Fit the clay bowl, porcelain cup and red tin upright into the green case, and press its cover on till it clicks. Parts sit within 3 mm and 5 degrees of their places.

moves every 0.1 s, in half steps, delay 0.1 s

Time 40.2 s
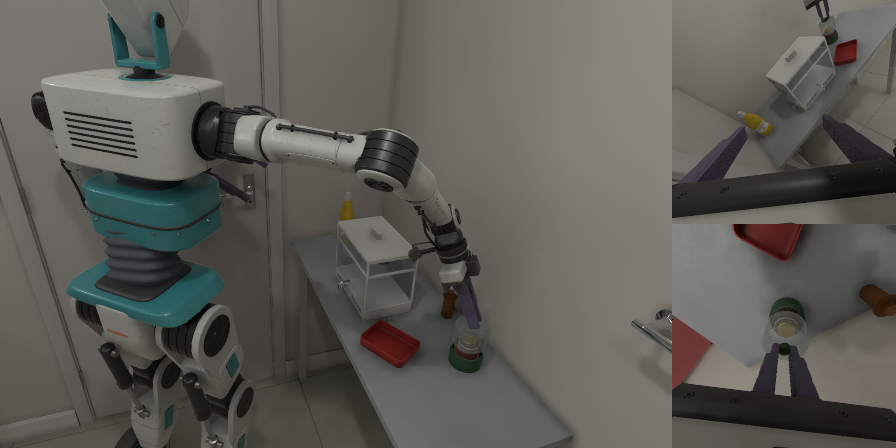C528 R587667446538591483542500591017e522558414 L447621542582557504475542413128e350639511

R505522498506500510500
R505514498503500506500
R502512501
R496508503
R493504501
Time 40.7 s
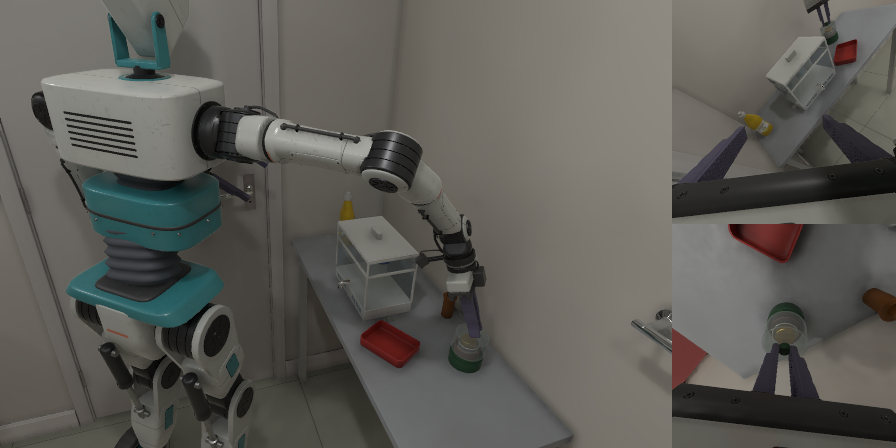C528 R588673446532594486542500591017e524560418 L447621542582557504475542413128e350639511

R492504502497500496500
R492508502497500494500
R495510502496500491500
R496506503495500488500
hold
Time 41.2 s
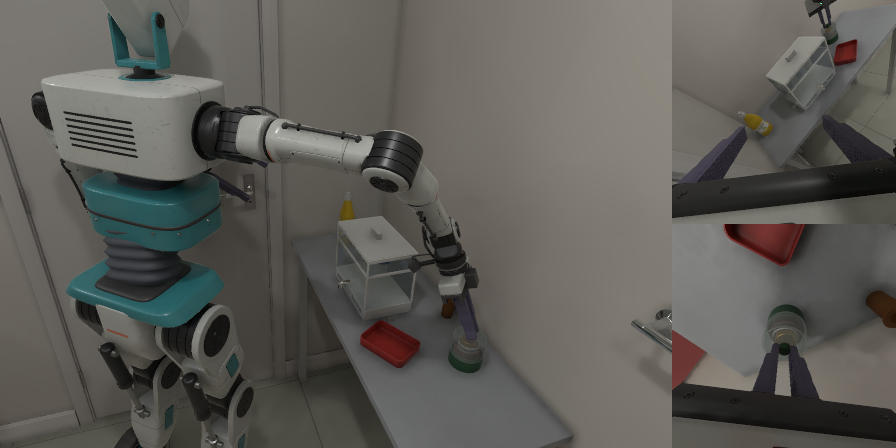C528 R587675446538591483542500591017e525560419 L447621542582557504475542413128e350639511

hold
hold
hold
hold
R501508498
R499516497
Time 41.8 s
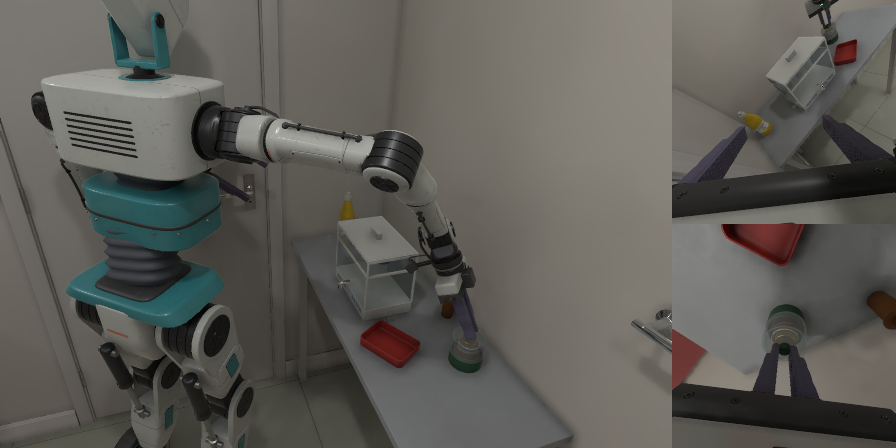C528 R587675446540590482542500591017e525560419 L447621542582557504475542413128e350639511

R498522499499498502500
R496530498499498506500
R495540497
R495548497500498509500
R495550497
